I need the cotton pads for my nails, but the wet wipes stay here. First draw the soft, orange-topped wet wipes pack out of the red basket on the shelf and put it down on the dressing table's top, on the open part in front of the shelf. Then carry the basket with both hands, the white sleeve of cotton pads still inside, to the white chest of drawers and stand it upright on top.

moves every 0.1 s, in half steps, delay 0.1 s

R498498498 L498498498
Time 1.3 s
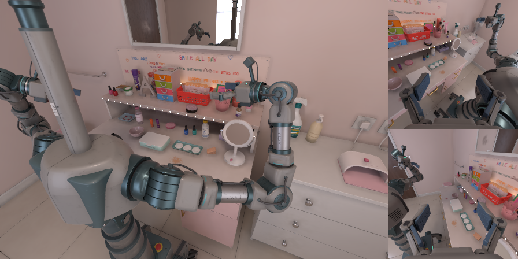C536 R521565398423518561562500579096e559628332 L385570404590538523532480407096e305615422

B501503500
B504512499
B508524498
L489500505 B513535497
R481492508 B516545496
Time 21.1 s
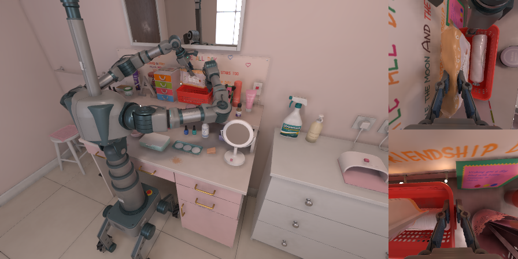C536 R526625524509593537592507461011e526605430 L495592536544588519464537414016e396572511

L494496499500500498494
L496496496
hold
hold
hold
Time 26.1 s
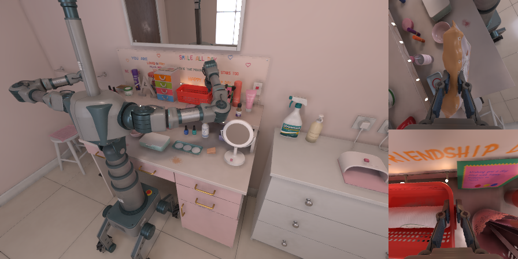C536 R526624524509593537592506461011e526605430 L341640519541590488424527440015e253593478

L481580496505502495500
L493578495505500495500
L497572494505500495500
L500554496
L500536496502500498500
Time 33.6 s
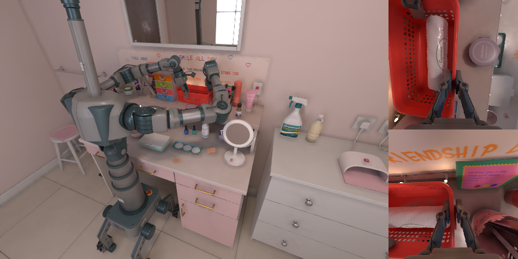C536 R526624524509593537592507461011e527606431 L486621516532595499460512409006e390588523

R493440491 L493440491
R492432487 L493434489
R488430479 L488430479
R482434468 L482434470
R476438452 L476438452
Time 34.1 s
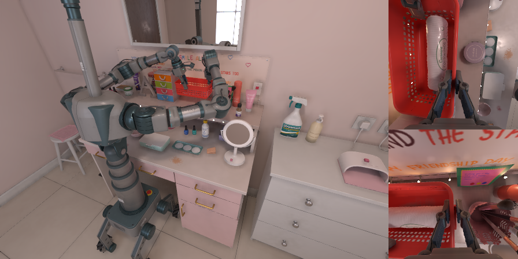C536 R525608520509593537592507461011e526600433 L484605513532595499460512409006e390580520

R471442441e505478471 L473442441
R473454445e506480463 L475454444500498498500
R479468458e504480469 L481468460
R488486479e502490484 L490484481
Re501498494
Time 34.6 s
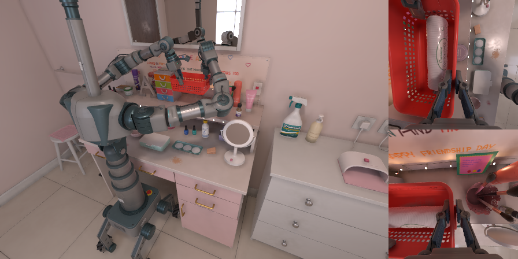C536 R519597508509592537592507461011e527594425 L478594500532595499460513409006e388572518

L498498500
hold
B499500500
B491500500
B477499501
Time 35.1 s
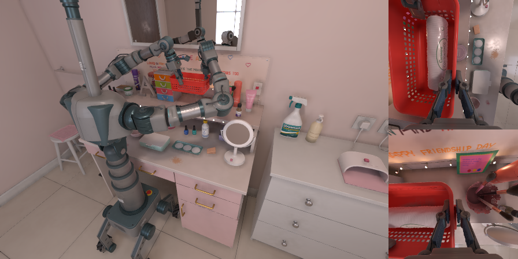C536 R519597507508593536592507461011e527593423 L478594500532595499460512409006e388572517

B461498502
B451497502
B446498502
B448498502
B456498502
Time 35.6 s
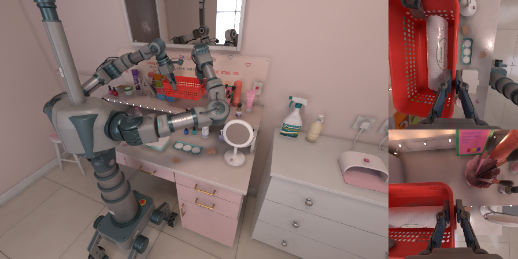C536 R509597483508593537592507462011e518593401 L468594475532595500461513409006e378572494

B470498501
B486499500
B494493500
B492481500
B486466501
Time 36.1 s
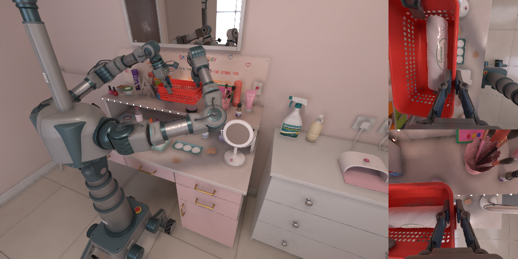C536 R507597476508593536592506462011e515593393 L466594469532595499461512409006e376572485

B480455501
B477449501
B477451500
B481458500
B486471500
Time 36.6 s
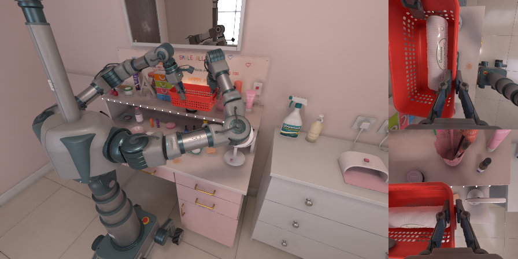C536 R527598455508593537592508462011e533593373 L487594447531595500461513409006e394572466

L481492512 B492486500
L473490513 B497496500
B500495500
B501486500
B501476500
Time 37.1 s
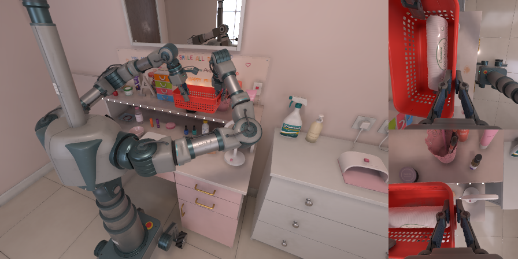C536 R529596452509593536592506462011e539592369 L488593444532595499461512409006e398572461

B501466500
B500459500
B500453500
B500450501
B501446501
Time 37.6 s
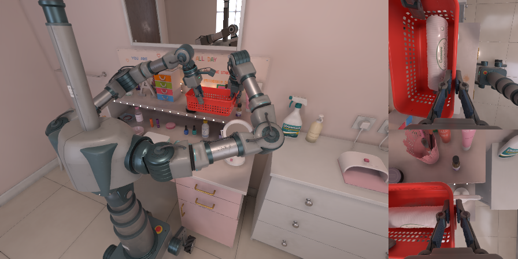C536 R550597443508593537592507462011e556593360 L509594435532595499461512409006e417572452

B501442500
B501438500
B500434500
B500431500
B501429500
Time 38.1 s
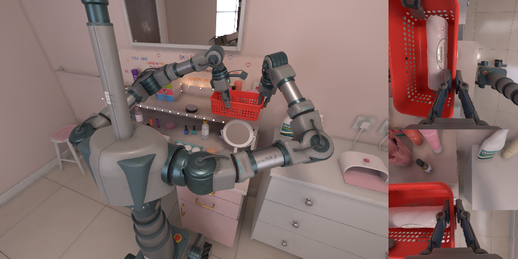C536 R580597430508593536592507462011e586593348 L540594423532595499461512409006e447572440

B501428500
B501427500
B500429500
B500431500
B501434501
